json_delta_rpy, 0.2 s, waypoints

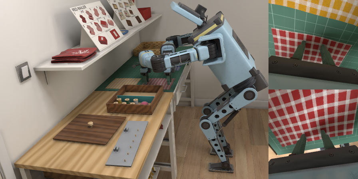R 379 132 16, 0 1 -100, 0 -100 -1, 44. L 559 133 16, 0 -1 -100, 0 -100 1, 44. Base. Camera -51 2012 749, 33 -87 -37, -94 -31 -11

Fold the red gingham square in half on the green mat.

{"right": {"position": {"x": 0.0, "y": -0.1, "z": -4.9}, "rotation": {"roll": -0.3, "pitch": -0.1, "yaw": 0.0}}, "left": {"position": {"x": -0.1, "y": 0.0, "z": -4.5}, "rotation": {"roll": -0.1, "pitch": -0.2, "yaw": -0.4}}, "base": {"forward": 0.0, "left": 0.5, "turn_left": 0.0}}
